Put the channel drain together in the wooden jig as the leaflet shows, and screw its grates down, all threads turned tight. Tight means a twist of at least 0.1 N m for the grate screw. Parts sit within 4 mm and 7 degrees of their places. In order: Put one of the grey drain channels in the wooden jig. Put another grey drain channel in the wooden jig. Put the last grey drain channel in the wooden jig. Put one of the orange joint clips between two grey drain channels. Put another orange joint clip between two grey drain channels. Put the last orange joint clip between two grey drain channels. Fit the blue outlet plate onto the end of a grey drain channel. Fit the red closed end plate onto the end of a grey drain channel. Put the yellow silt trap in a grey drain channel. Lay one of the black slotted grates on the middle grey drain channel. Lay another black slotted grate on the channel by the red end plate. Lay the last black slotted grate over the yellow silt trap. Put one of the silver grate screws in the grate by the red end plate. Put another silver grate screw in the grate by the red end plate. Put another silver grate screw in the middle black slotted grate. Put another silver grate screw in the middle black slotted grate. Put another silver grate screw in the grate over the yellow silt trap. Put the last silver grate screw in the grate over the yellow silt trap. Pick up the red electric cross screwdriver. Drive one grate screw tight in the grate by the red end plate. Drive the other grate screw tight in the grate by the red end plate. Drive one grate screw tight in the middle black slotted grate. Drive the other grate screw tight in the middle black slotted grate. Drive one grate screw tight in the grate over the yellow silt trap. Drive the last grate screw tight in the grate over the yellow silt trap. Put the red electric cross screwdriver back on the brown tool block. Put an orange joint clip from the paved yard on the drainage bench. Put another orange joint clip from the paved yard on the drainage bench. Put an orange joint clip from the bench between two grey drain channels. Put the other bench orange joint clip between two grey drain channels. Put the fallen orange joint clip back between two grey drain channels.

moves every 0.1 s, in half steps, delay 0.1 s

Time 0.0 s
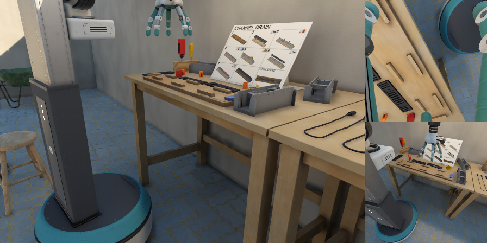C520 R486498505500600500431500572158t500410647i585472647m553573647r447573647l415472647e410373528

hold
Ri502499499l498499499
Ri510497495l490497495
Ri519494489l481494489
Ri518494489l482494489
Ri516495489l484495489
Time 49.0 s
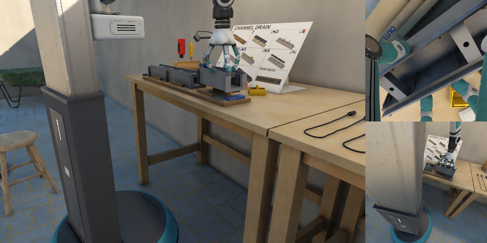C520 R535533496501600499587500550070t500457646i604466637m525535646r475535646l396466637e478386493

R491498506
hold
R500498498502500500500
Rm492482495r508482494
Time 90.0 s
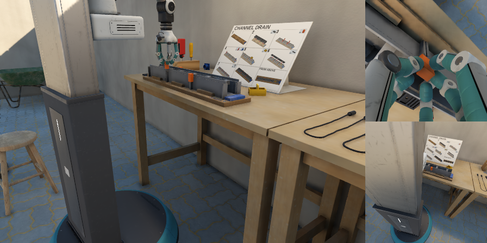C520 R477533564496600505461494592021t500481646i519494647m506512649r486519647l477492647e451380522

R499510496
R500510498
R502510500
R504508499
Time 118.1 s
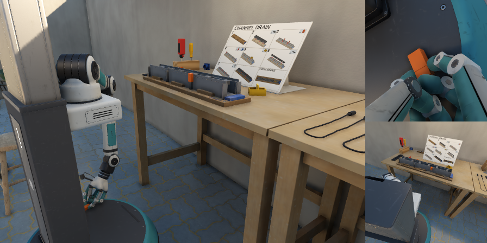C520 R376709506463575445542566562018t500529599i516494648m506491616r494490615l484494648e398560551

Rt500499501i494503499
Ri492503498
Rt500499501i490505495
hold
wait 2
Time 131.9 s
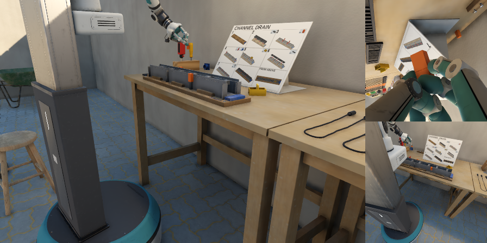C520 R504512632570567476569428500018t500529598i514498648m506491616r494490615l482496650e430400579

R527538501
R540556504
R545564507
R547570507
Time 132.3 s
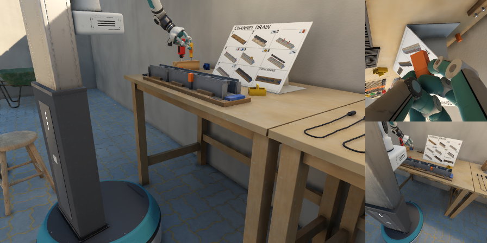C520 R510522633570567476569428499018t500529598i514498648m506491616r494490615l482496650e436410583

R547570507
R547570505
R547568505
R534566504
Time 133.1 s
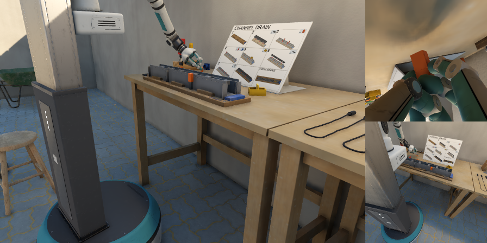C520 R525550635570567476569428499018t500529598i514498648m506491616r494490615l482496650e446434589

R500516498
R499508496
hold
hold
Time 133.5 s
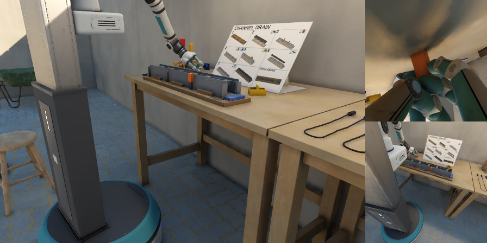C520 R525555636570567476569428500018t500529598i514498648m506491616r494490615l482496650e446438589

hold
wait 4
Ri505498500l495498500
hold
Ri505498500l495498500
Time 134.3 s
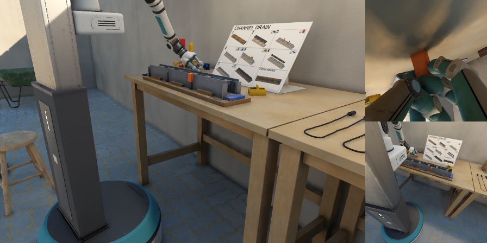C520 R525555635570567476569428500018t500529598i514498648m506491616r494490615l482496650e446438589

Ri505498500l495498500
Rt500499501i505497500l495498500
Ri505497500l495497500
Rt500499502i505497500l495497499
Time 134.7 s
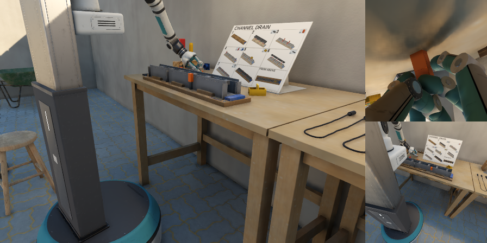C520 R525555635570567476569428500018t500528597i521495648m506491616r494490615l475493650e446438589

Ri505497499l495498499
Rt500500503i504498499l497499499
Rl500500498
Rl502500498
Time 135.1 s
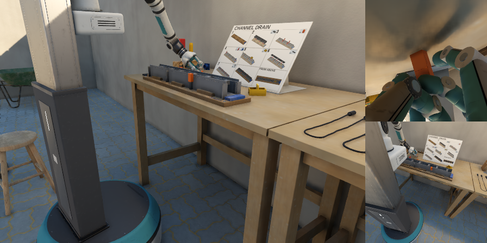C520 R525555635570567476569428500018t500529598i526492647m506491616r494490615l470491649e446438589

hold
R499494496t500499501l501500499
R499480496
R500464498500500502500t500499501
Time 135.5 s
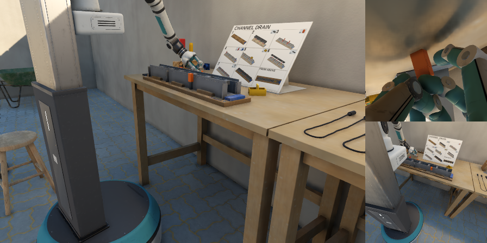C520 R525553635570567476569428500018t500529598i527492647m506491616r494490615l473491647e446436589

R501464498504500509500
R505470495506500517500
R506478492508502525500t500499502
R505482495511504528500
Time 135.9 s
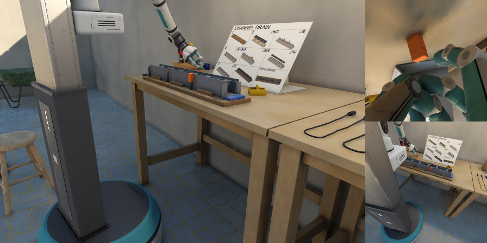C520 R526547635562576479577436496018t500529598i527492647m506491616r494490615l473491647e448428586

R505484495511504528500
R507484494511502528500
R507484494511502528500
R507484494511504528500
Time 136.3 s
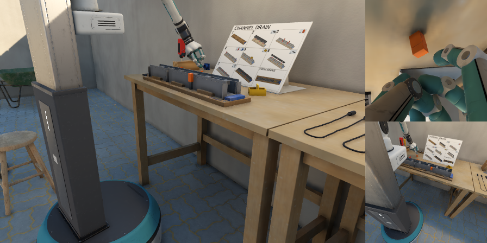C520 R526544635544589485588454490018t500529598i527492647m506491616r494490615l473491647e452423581

R507486494511504528500t500499501
R505484495511504528500
R505484495509504529500t500499502
R507486494509504529500
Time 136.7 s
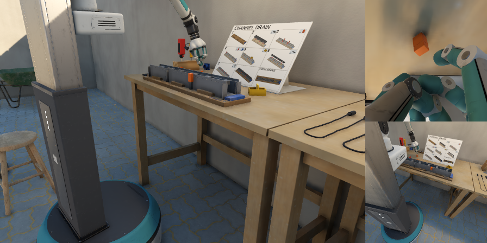C520 R527541634524597492595475484018t500528597i527492647m506491616r494490615l473491647e457422576

R507488494509504529500
R507486494511502528500
R505488495508502523500
R503490495506502517500
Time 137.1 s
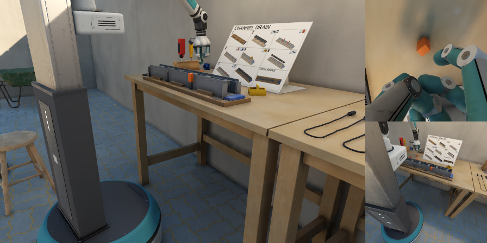C520 R528539634504600498598496481018t500528598i527492647m506491616r494490615l473491647e462425573

Rt500500502
hold
Rt500499501
Rt500499501
Rt500499502i496501500m492499500r508499500l504501500
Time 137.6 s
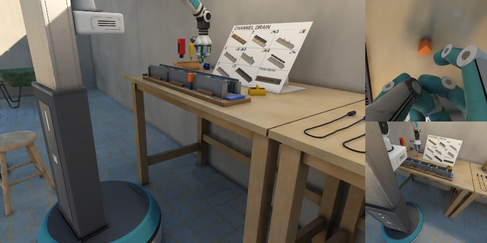C520 R528539634500600500598500480018t500529597i527492647m506491616r494490615l473491647e463426572

R500498498500500502500m496505506r504505506
Rm500510509r500509509
Rm500510509r500510509l502501500
Rm500511508r500511508
Rm500511508r500512508
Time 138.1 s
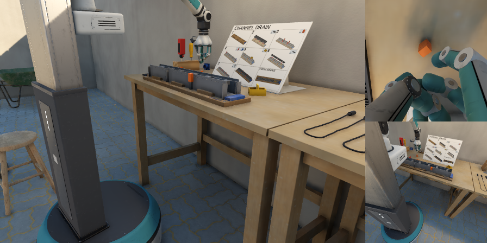C520 R528539634500600500598500480011t500528600i523493647m507500627r493499626l477492647e463426572

Rt500500499m501510507r499511507
Rm502507506r499507506
Rm502504504r499504504
Rm502503504r498503504
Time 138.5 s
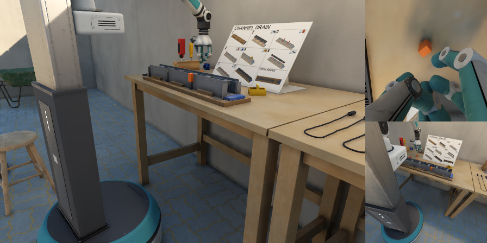C520 R528539634500600500598500480020t500528599i523493647m508511636r492510635l477492647e463426572

Rt500500501m502503504r498503504
hold
Rm502503503r498503503
Rt500497511m502503503r498503503
Rt500489523m502503503r498503503
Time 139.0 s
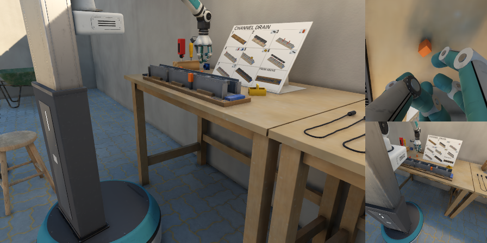C520 R528539634500600500598500480027t500527602i523493647m511515641r489515641l477492647e463426572

Rt500488523m501502503r498502503
Rt500491510m501502503r499502503
Rt500492505m501502503r499502503
Rt500492504m502502502r498502502
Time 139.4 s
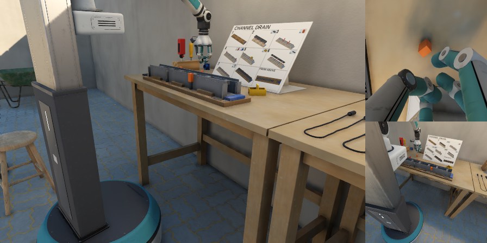C520 R528539634500600500598500480023t500515623i523493647m513518645r487517644l477492647e463426572

Rt500491505m501502501r498502502
Rt500490506
Rt500489506
Rt500488507
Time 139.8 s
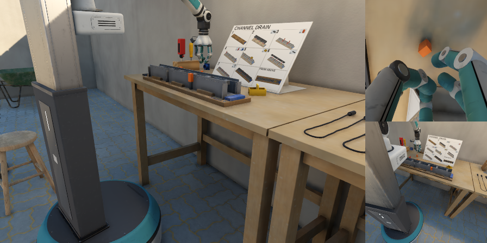C520 R528539634500600500598500480019t500505629i523493647m514520646r486519646l477492647e463426572

Rt500489506
Rt500491502
Rt500491502
Rt500491502
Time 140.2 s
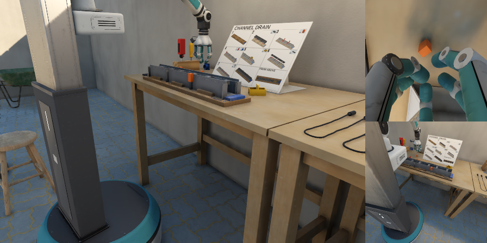C520 R528539634500600500598500480022t500491635i523493647m514520646r486519646l477492647e463426572

Rt500493503
Rt500490509
Rt500494507
Rt500494506
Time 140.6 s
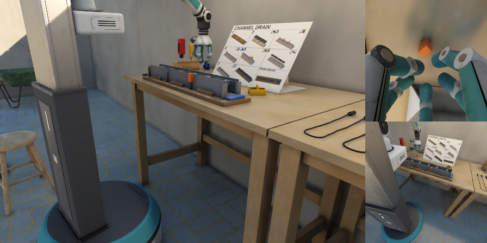C520 R528539634500600500598500480030t500479644i523493647m514520646r486519646l477492647e463426572

Rt500496503
hold
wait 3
R500518498500496500500
R498540499500492500500
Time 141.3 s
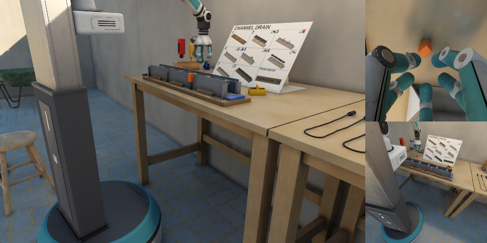C520 R528539634500600500598500481032t500476646i523493647m514520646r486519646l477492647e464427572

R498552499500492500500
R500552498500494500500
R500542498
R499530496
